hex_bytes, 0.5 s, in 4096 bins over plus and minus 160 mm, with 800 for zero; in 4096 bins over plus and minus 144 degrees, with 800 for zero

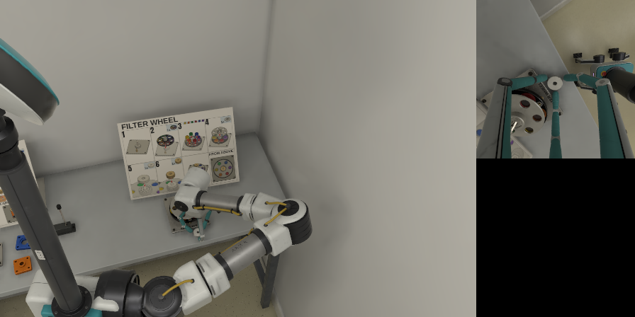R -87 1517 932, 0 100 0, -67 0 -74, 40, tips 0 -27 199, 23 13 199, -22 13 199. Base. Camera 1531, 3 76 64, 100 -4 0

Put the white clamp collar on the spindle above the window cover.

7FF7FD80A800800800CF48008467FD7C57E37FE8467D67FB800800800
